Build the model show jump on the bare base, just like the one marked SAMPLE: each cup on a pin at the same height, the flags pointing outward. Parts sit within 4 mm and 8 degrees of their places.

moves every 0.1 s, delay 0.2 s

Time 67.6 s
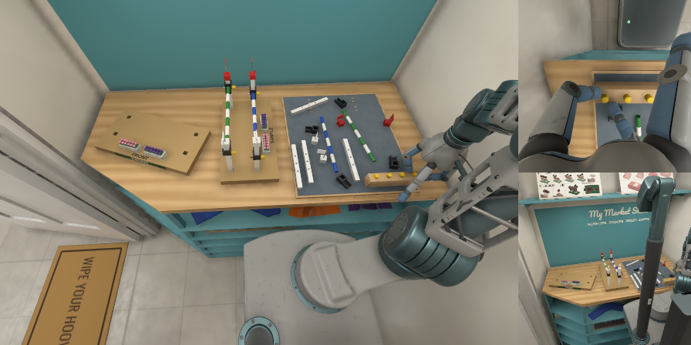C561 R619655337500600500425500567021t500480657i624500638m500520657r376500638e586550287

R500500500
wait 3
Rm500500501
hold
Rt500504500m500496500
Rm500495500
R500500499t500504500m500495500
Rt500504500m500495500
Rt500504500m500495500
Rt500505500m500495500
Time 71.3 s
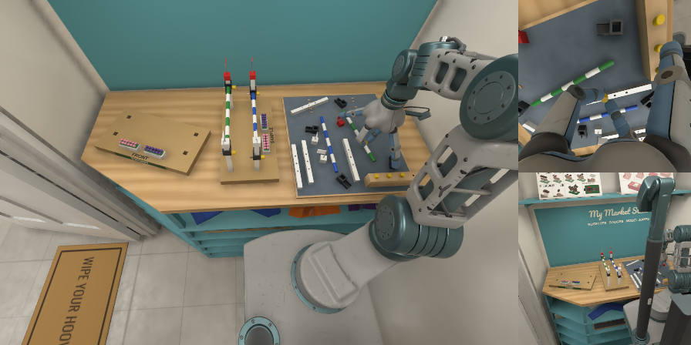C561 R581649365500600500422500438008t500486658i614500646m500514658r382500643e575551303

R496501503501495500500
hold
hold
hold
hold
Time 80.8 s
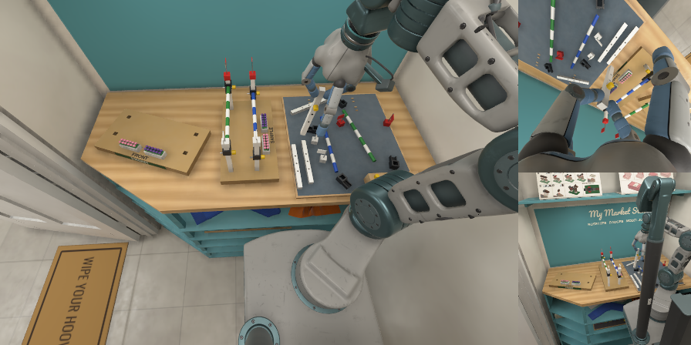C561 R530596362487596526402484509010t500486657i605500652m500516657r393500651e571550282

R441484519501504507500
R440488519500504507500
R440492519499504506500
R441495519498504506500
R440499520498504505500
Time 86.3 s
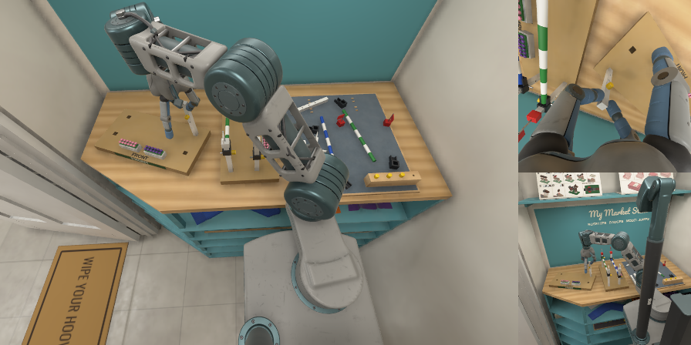C561 R441628380504598521405497531010t500486657i605500652m500516657r395500652e492562324

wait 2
R500499500t500501500m500497499
Rt500501500m500499500
R501498500t500498500m500502500
R501499501499500501500t500496500m500504500
R502503507497500503500t500488500i505500497m500511500r494500497
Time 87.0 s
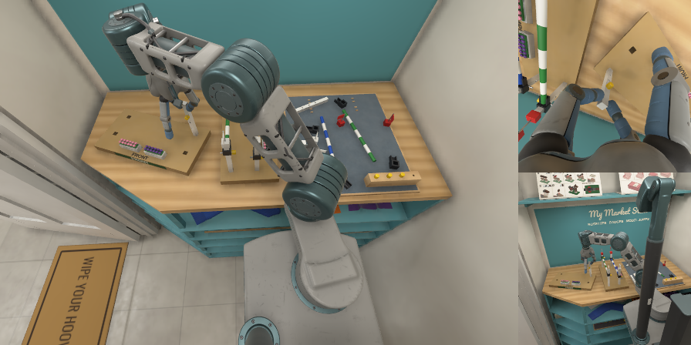C561 R441628380505598521405498531012t500485657i605500652m500517657r395500652e491562324

R506509515494499506500t500488500i512500492r490500494
R515515522492498508500i514500490r488500492e537519529
R523518524493498508500i513500491r488500491e542523529
R523518516495499507500i509500493r490500492e538515520
R517516505496499505500i506500495r493500494
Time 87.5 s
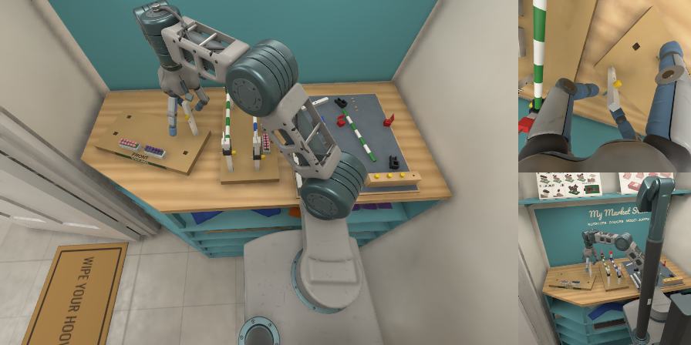C561 R446634388496599512405492530035t500473657i617500644m500527657r384500644e503569334

R509510497r495500496
R503503495i502500498
R499500493
R497500493
R498500495
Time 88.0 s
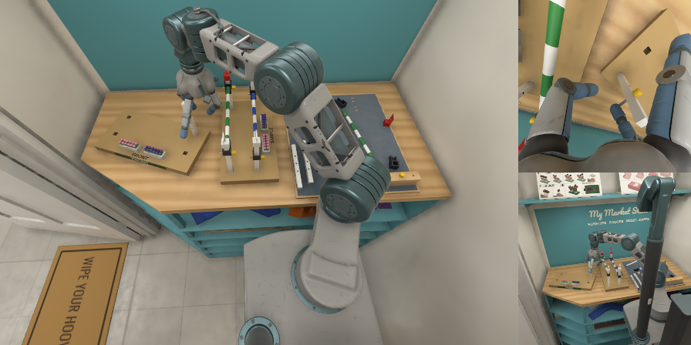C561 R450638387491599509405489530036t500472657i624500639m500527657r376500638e511570335

hold
R500500499
hold
hold
R501498502
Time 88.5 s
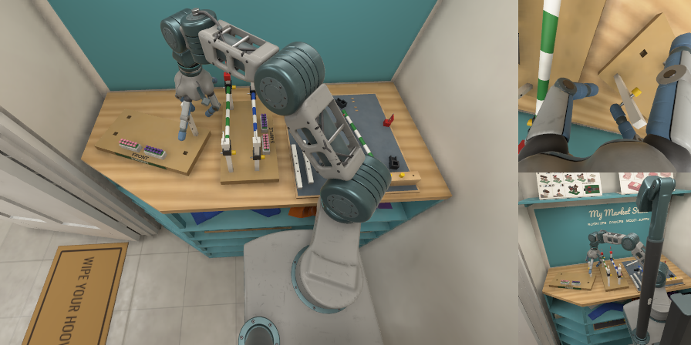C561 R450638386491599508405489530036t500472657i624500638m500527657r376500638e511570335

R501496504
R501489503499500499500
R500479501497500497500
R499463501495500495500
R501451501495500494500
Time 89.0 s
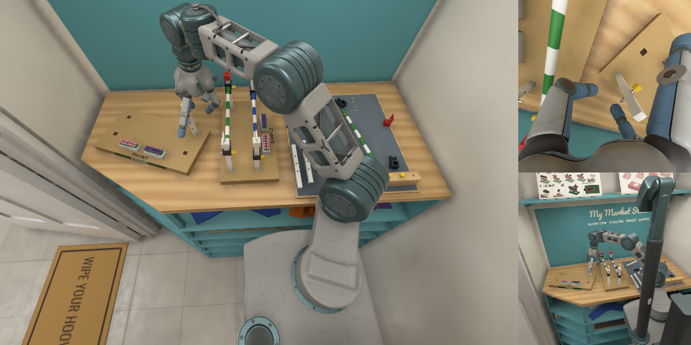C561 R450635387492599507405490530036t500472657i624500638m500527657r376500638e511570335

R511444497496500495500
R524445492497501497500
R542460487499503498500
R555479483500504499500
R564492480499505500500
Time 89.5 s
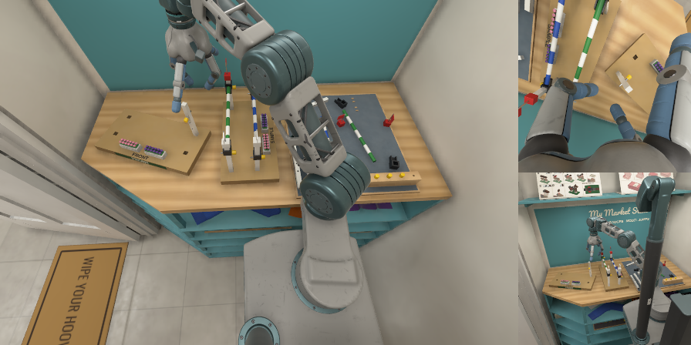C561 R460608384500600501405500532036t500472657i624500638m500528657r376500638e510564336

R565498479499505500500
R564501479499504499500
R564502479499504499500
R564503480499505500500e547484463
R564505480500505500500e542487461
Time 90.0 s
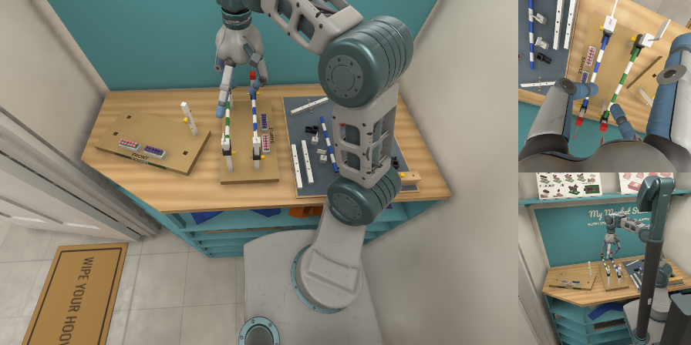C561 R493606373500600500408500540036t500472657i624500638m500528657r376500638e540552319

R563508480500505499500e540492463
R563510480499505499500e538496465
R563512480499505500500
R561515480499505500500
R560518480499504499500
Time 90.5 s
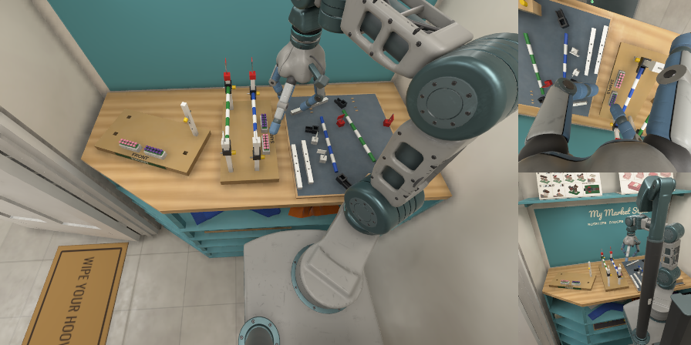C561 R527611363499600501412499548036t500472657i624500638m500528657r376500638e562548299

R560521481500504499500
R558524482500505499500
R557526482500505499500
R557528482500505500500
R557529482500505500500
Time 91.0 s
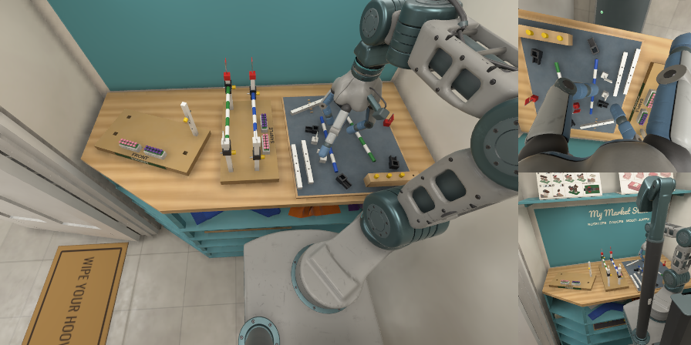C561 R559623352500600500416500555036t500472657i624500638m500528657r376500638e573548282

R556529482500505499500
R556529482500505499500
R556529482500505499500
R555529482500505499500
R549526484500504499500
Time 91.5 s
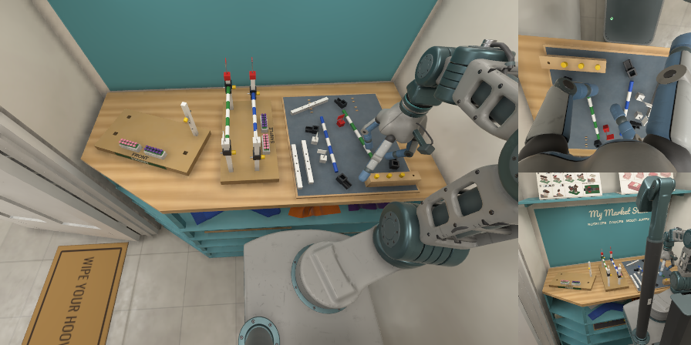C561 R587638344499600500421499562036t500472657i624500638m500528657r376500638e575548277

R542522487500503499500
R528515492500503499500
R515508496
R506502499
hold
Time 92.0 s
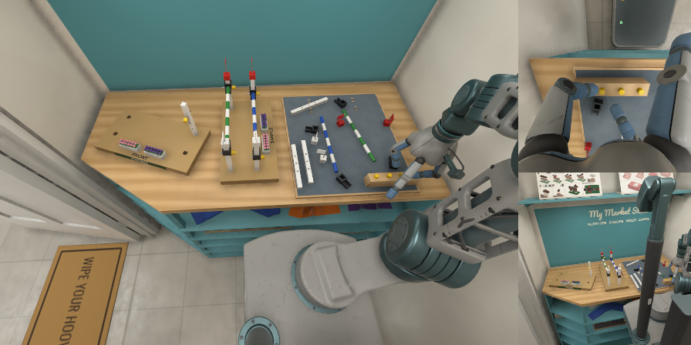C561 R609649336500600500425500567036t500472657i624500638m500528657r376500638e581548280

R500500501
hold
hold
hold
hold
Rt500504501m500495500
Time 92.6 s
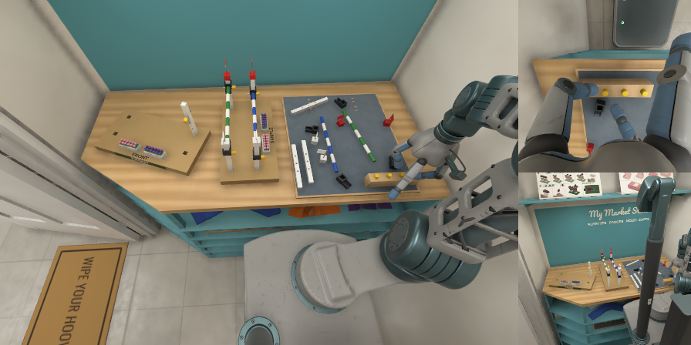C561 R609649336500600500425500567036t500472657i624500638m500528657r376500638e581548280

hold
Rt500504500m500495500
Rm500498499
Rt500505498i499500501m500494498r502500501
Rt500503500i500500499m500498500r501500500
Rt500502499i499500500m500496499r501500501
Rt500504498i497500503m500493497r503500503
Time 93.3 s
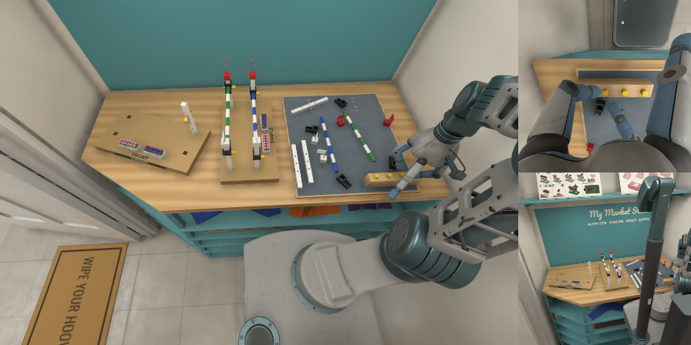C561 R609649336500600500425500567021t500479657i623500639m500520656r377500639e581548280

R500504500t500501500i501500500m500499500r499500500
R500511500t500503499i499500501m500496498r502500502
R500514500t500504498i494500505m500494497r505500504
R500511500t500498501i501500499m500504502r498500498
R499506500r497500497
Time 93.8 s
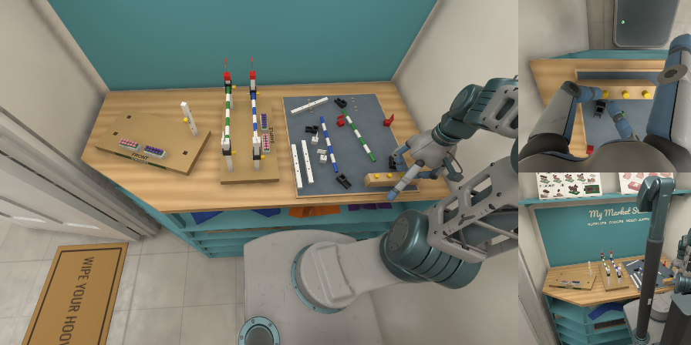C561 R609653336500600500425500567013t500483655i621500640m500515654r379500641e582549282

R499503500t500496503
hold
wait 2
Rt500505500m500496500
hold
Rt500506500m500495500
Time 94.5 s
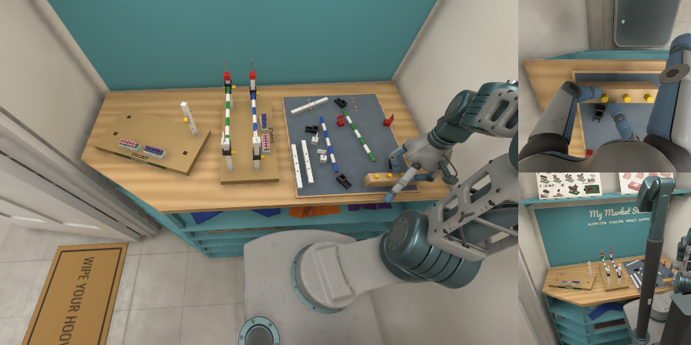C561 R609655336500600500425500567021t500480658i623500639m500520657r376500638e583549283

Rt500506500m500495500
Rt500506500m500495500
Rt500502500m500498500
Rt500503498i498500501m500496498r502500502
Ri495500504m500496497r505500504
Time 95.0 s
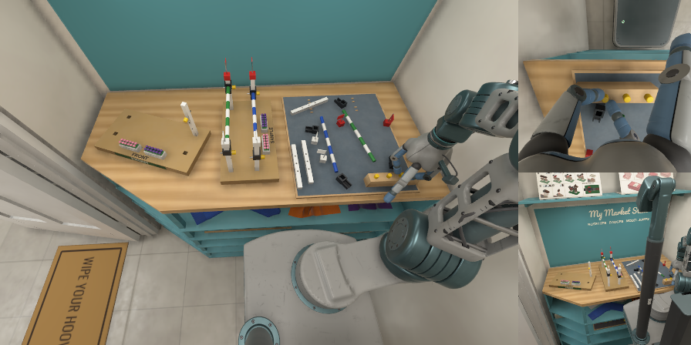C561 R609655336500600500425500567009t500487659i623500639m500515658r376500638e583549283

Ri494500505r506500505
Ri496500503r506500505
R500499500t500502499i496500503r504500504
R500497500i496500503r504500503
R500492500i498500502r504500503
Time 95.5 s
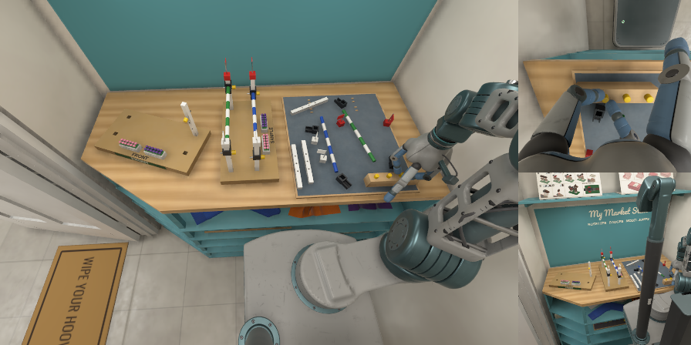C561 R609655336500600500425500567009t500487658i617500643m500515657r382500643e583549283

R500486500i498500502r502500501
R500481501i498500502r502500501e499499489
R500479500
R498478500
R492477502
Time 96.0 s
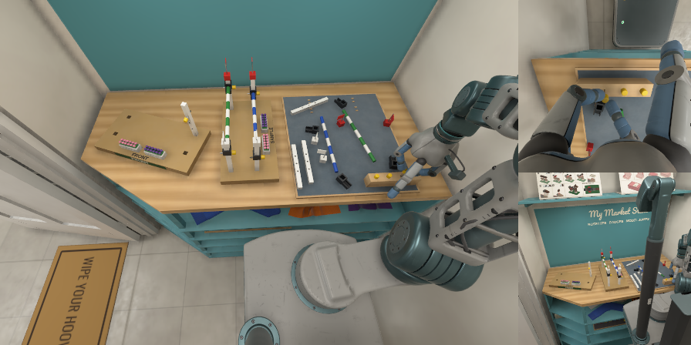C561 R609647336500600500425500567009t500487658i614500646m500515657r386500646e582548279

R479481505500494500500
R464489509500483500500
R453496512500473500500
R447502513499467501500
R446505512499466501500
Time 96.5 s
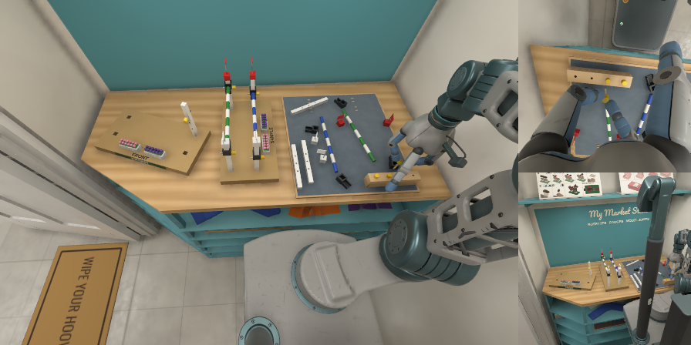C561 R595639340501600501412500548009t500487658i614500647m500515657r387500646e577548274

R446506512500466500500
R446506512500465500500
R447506513500465501500
R447506513500466501500
R446506512500466501500
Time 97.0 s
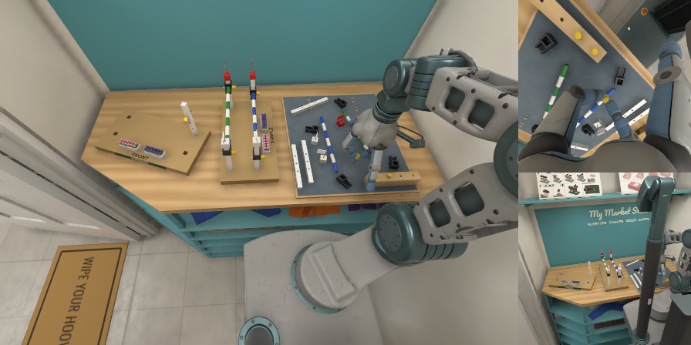C561 R566642346501600500401501485009t500487658i614500647m500515657r387500646e575548281

R446506512500466501500
R447507513500466501500
R453508512500472500500
R461510509501482500500
R474511506501491501500
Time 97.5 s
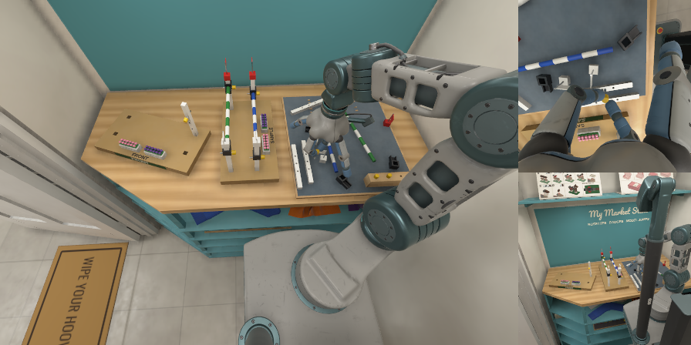C561 R538646353501600500427500431009t500487658i614500647m500515657r387500646e567548296

R488509503
R497505501
R500502500500500500500
hold
hold
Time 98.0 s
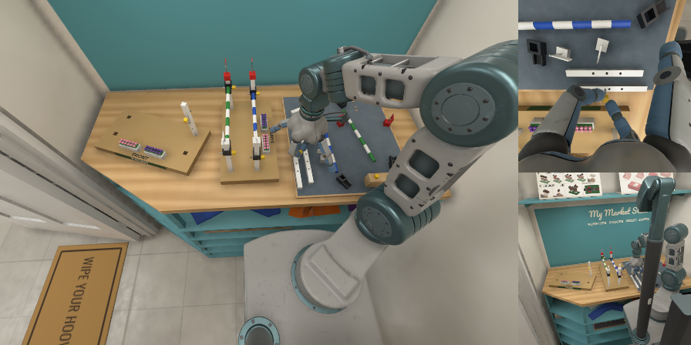C561 R531650355500600500433500425009t500487658i614500647m500515657r387500646e562549301

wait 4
R499500499
R499502497
R498503496
R498503495
R498503495
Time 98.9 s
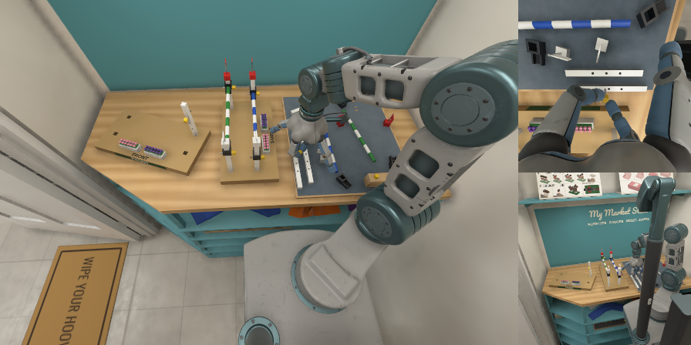C561 R530650354500600500433500425009t500487658i614500647m500515657r387500646e563548301

R498503496
R499503498
R500504499
R500505500
R500505500
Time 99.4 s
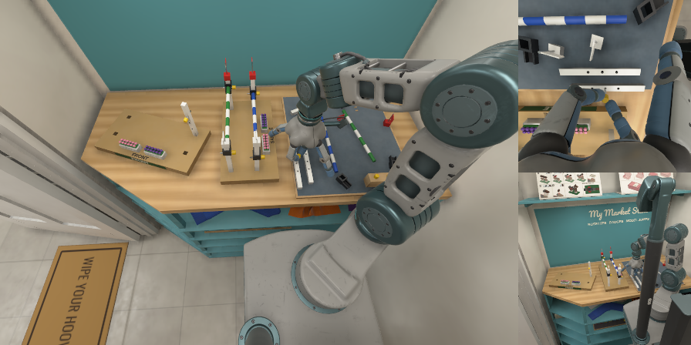C561 R530652352500600500433500425009t500487658i614500647m500515657r387500646e562548301

R500505500
R500504500
R500504500
R500504500
hold
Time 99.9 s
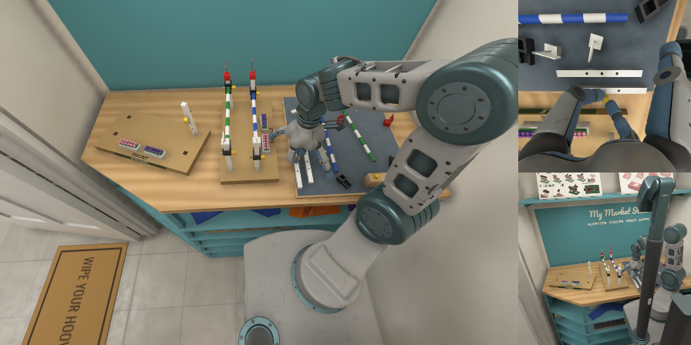C561 R530655352500600500433500425009t500487658i614500647m500515657r387500646e561549302

hold
hold
R500500508
R499500516
R498500523
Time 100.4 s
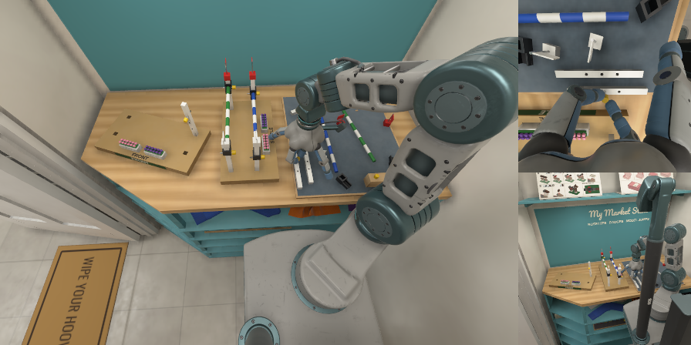C561 R530656352500600500433500425009t500487658i614500647m500515657r387500646e561549302

R499500524
R500500518
R499500511
R499500505
hold
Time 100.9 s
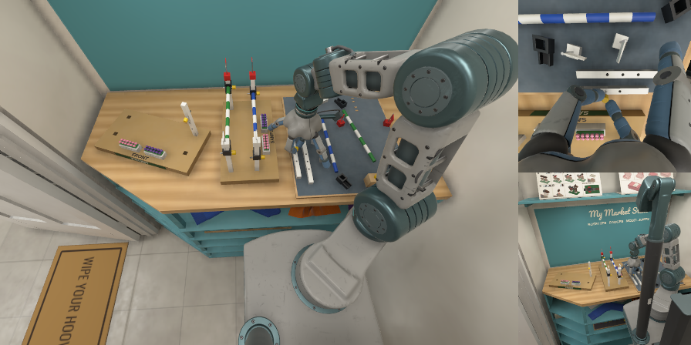C561 R529656363500600500433500425009t500487658i614500647m500515657r387500646e557551310

hold
hold
R500499500t500501499m500498499
Rt500499500m500499500
R500498500t500498500m500502500
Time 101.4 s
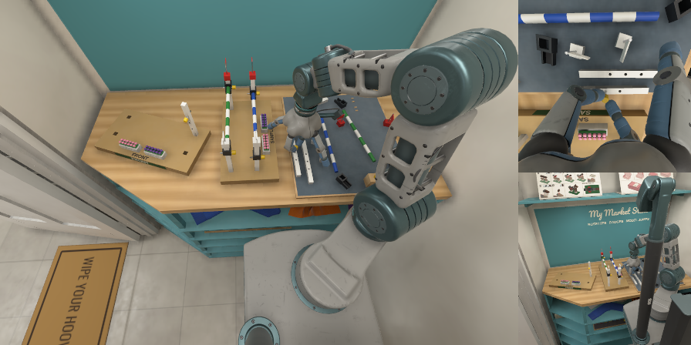C561 R529656364500600500433500425009t500487658i614500647m500515657r387500646e557551310

R500498501t500496500m500505500
R500495505500501500500t500491500i503500498m500509500r497500498
R499493509500505500500i506500495m500506500r493500495
R499497515500518500500t500495500i508500494r492500494
R499503521500532500500i507500494r493500494e495507516
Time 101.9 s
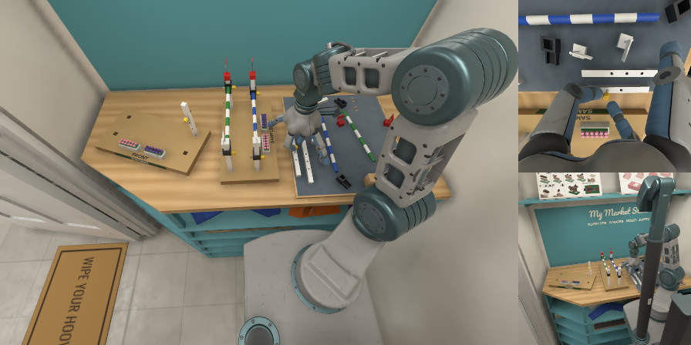C561 R529653366500600500431500428024t500479658i616500645m500522657r384500645e557551311

R498508525500541500500r495500496
R498512524500543500500i503500497
R498518521501533500500r498500498
R499523516501521500500
R500519510
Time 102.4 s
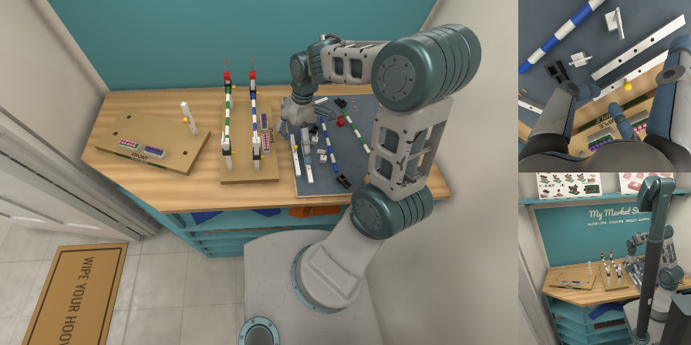C561 R528659377500600500401500485026t500477658i623500639m500523657r377500639e553555322

R499512504500502501500
R500505500500500500500
hold
hold
hold
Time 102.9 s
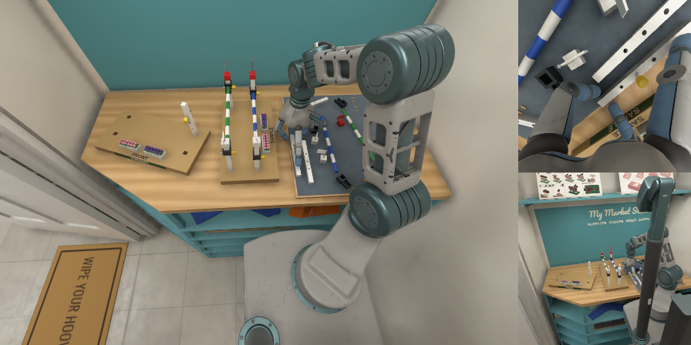C561 R528665380500600500400500493026t500477658i624500639m500523657r376500638e551557326

hold
R499500501
R499500502
hold
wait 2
Rt500506500m500495500
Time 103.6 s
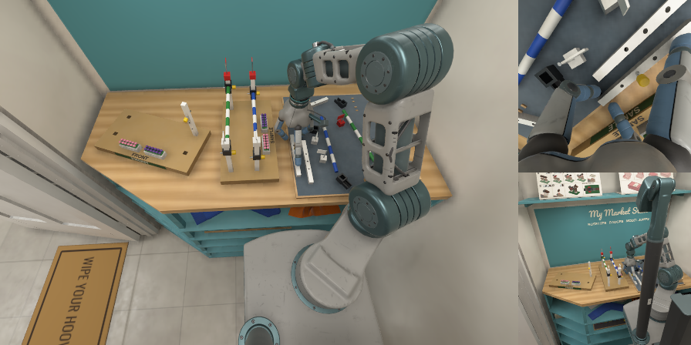C561 R528664380500600500400500493026t500477658i624500639m500523657r376500638e551557327

hold
Rt500506500
Rt500506500m500495500
Rt500506500m500495500
Rt500506499m500495500
Rt500502499m500498499
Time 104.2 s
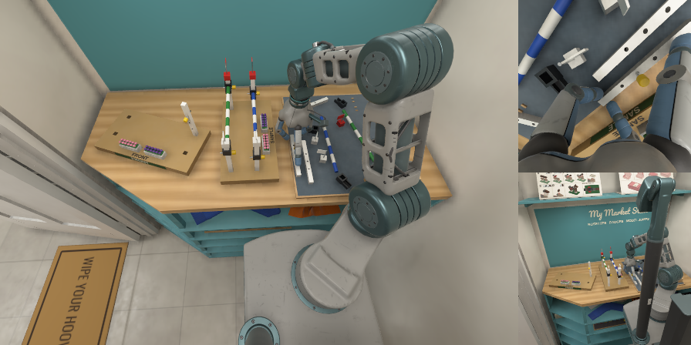C561 R528664380500600500400500493013t500485658i624500639m500517657r376500638e551557327

Rt500502498i499500501m500497498r502500502
Ri497500502r503500503
Ri497500503
R500494499i497500503r504500504
R500484499i495500504r505500504
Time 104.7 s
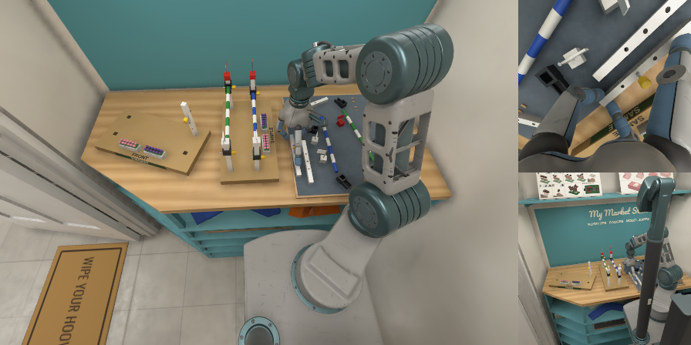C561 R528664380500600500400500493011t500487658i623500639m500517658r378500639e551557327

R500470498i497500502
R500457497
R500450492i498500501
R501449486
R502454476
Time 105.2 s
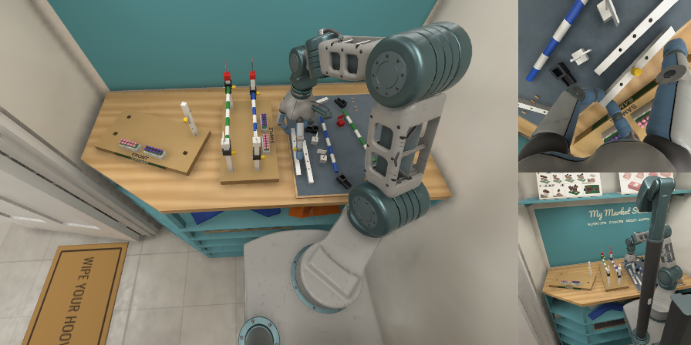C561 R528650379500600500400500493011t500487657i618500643m500517658r383500644e554552318

R502463464
R503473455
R504482450
R504486452
R503485461
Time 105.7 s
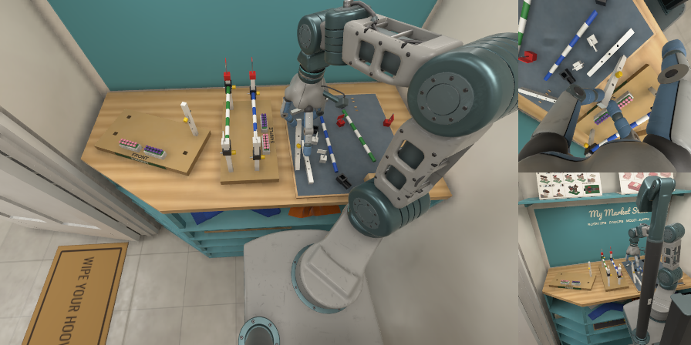C561 R529630362500600501400500493011t500487657i616500645m500517658r384500644e564548297

R501485475
R500487489
R500491497
hold
hold
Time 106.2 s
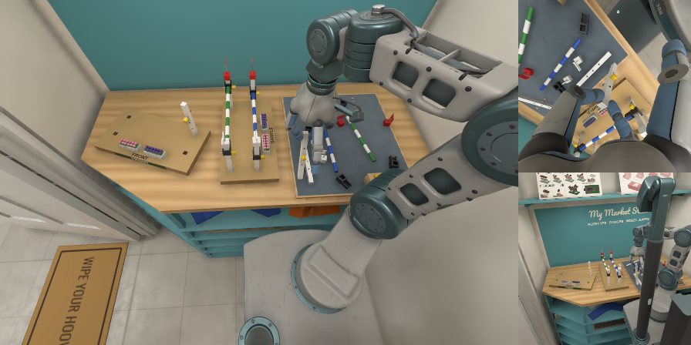C561 R530622348500600501400500493011t500487657i616500645m500517658r384500644e570548288

hold
hold
hold
hold
hold
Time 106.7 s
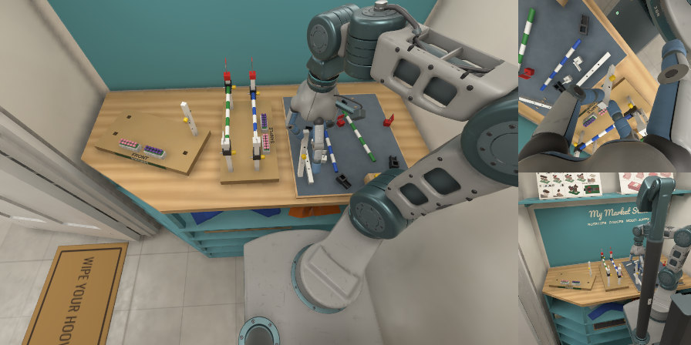C561 R530622348500600500400500493011t500487657i616500645m500517658r384500644e570548288

hold
R500490500i500500501m500494497r501500501
R500477500t500503499i497500502m500492496r504500503
R500460500i495500504r506500504
R497448499t500504498i494500504r507500505
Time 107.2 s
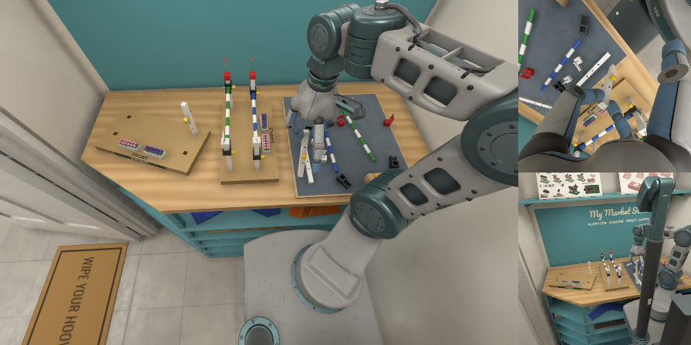C561 R530619348500600500400500493011t500487657i616500645m500516657r384500645e570548287

R486443496500501500500i493500505r507500505
R472446491500502500500r506500504
R456462486500504500500
R442480482499506500500
R435493479499507499500
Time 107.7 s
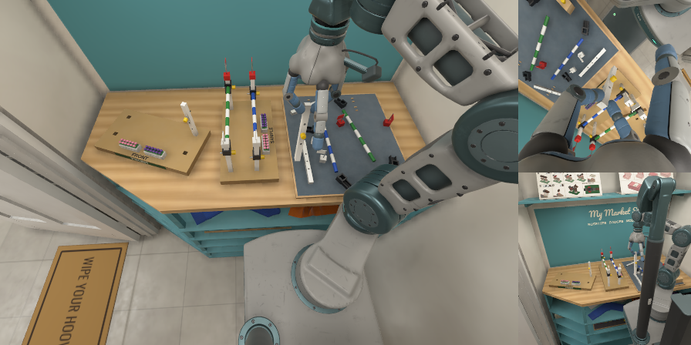C561 R522592345500600501400500495010t500487657i608500651m500515657r393500651e565548293

R433499479499507500500
R433501479499508501500
R433502481500508501500
R432506486500507500500
R432511494499507500500e445504518
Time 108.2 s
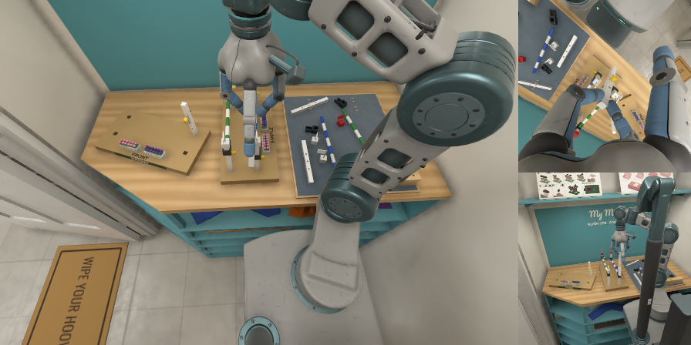C561 R488589334500600500400500509010t500487657i607500651m500515657r394500652e546548304

R437518508499507501500e446508518
R445526522500507502500
R459533536501507503500
R473537547503507506500
R486537553504507511500
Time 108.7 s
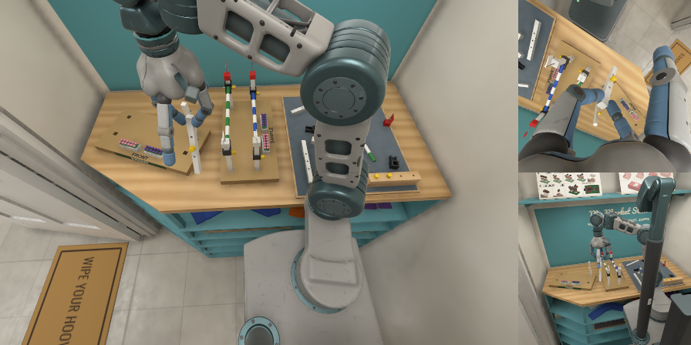C561 R455598338500600500402500522010t500487657i607500651m500515657r394500652e519552314

R492536552504507515500
R494534544504506516500
R495531534504504514500
R498521520503501509500
R500513508502500505500
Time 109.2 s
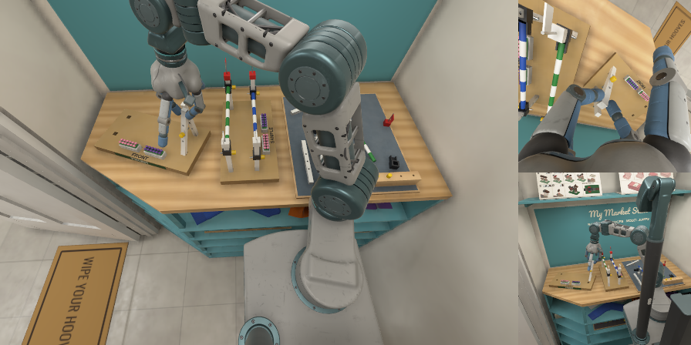C561 R448615361483598506407482532010t500487657i607500651m500515657r394500652e521554320

R501506502
R501501501
hold
hold
hold
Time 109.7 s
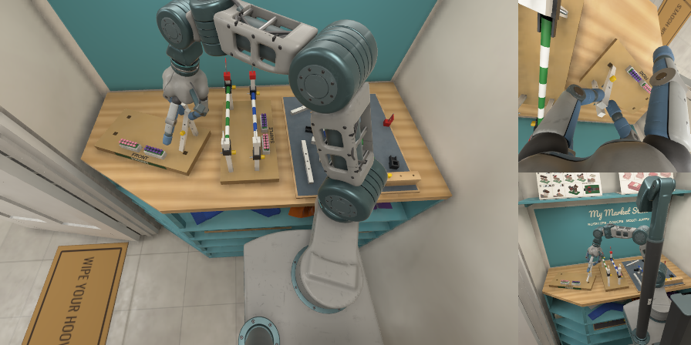C561 R447622366475596509409473532010t500487657i607500651m500515657r394500652e524555321

hold
hold
hold
R500504500499501498500
R499507500498501497500
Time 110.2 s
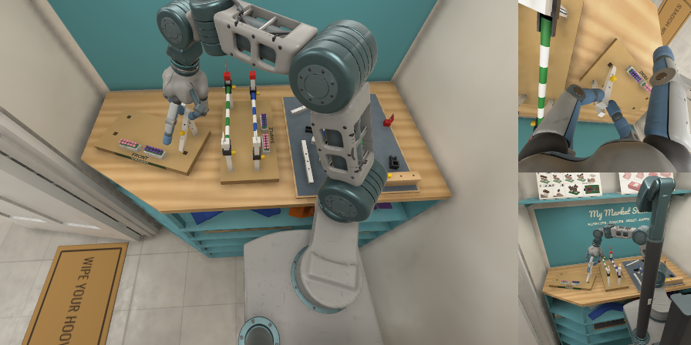C561 R447622366475596509409473532010t500487657i607500651m500515657r394500652e524555321

R498507501498501497500
R500505501
R501504501
R502502501
R503501502
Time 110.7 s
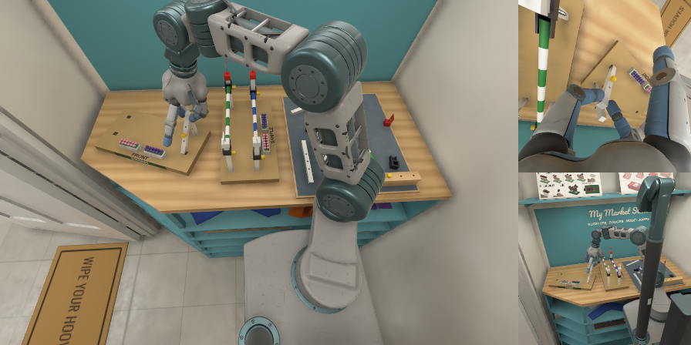C561 R447625367478597507409477534010t500487657i607500651m500515657r394500652e521556323

R503500502
R503500501
hold
R495499497503500496500
R488497494505500491500
